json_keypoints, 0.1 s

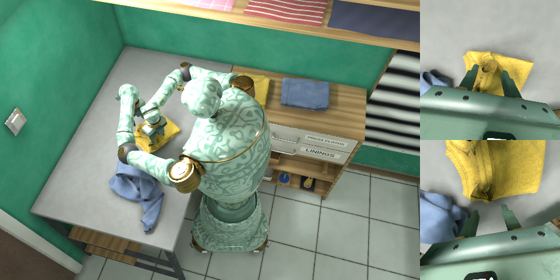R 397 34 100, 0 0 -100, -22 -98 0, 50. L 544 -4 99, 0 0 -100, -23 -97 0, 51. Base. Camera -306 687 1501, 28 -46 -84, -87 -49 -2
{"right": {"points": [396.8, 34.0, 219.7, 404.9, 68.7, 99.9, 389.5, 0.2, 99.5]}, "left": {"points": [544.1, -3.5, 219.0, 535.5, -38.1, 99.1, 551.7, 30.5, 98.9]}, "base": [0.0, 0.0, 0.000]}

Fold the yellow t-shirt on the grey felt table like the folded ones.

{"right": {"points": [397.4, 33.9, 211.2, 406.1, 70.0, 91.4, 389.4, -1.2, 91.0]}, "left": {"points": [546.1, -3.9, 210.4, 536.8, -41.4, 90.5, 554.3, 33.1, 90.3]}, "base": [0.0, -0.1, 0.000]}
